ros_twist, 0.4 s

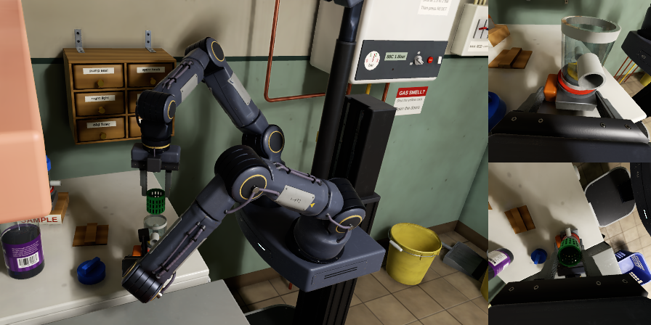R 470 -7 205, 0 0 -100, -92 39 0, 45. L 493 24 18, -29 -84 -47, -95 32 0, 93. Base. Camera 723 897 765, -43 -79 -44, -90 43 10

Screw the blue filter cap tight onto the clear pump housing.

right_twist: {linear: {x: 0.005, y: 0.033, z: -0.014}, angular: {x: 0.00, y: 0.01, z: 0.18}}
right_gripper: {position: 0.044}
left_twist: {linear: {x: 0.000, y: 0.000, z: 0.000}, angular: {x: 0.00, y: 0.00, z: 0.00}}
left_gripper: {position: 0.083}
cmd_vel: {linear: {x: 0.000, y: 0.000}, angular: {z: 0.000}}
